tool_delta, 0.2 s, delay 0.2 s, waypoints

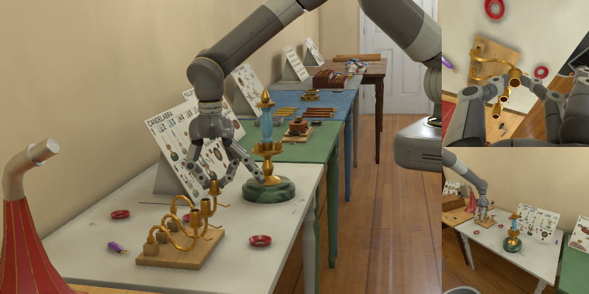R -38 413 1346, 0 100 0, 100 0 5, 15, tips 0 -22 175, 30 115 165, 0 17 177, -30 115 165. Base. Camera 1374, -1 24 97, 100 5 0

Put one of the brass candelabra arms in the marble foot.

R500500486500500500485t500529486i500490507m500459476r500487508 B500500500
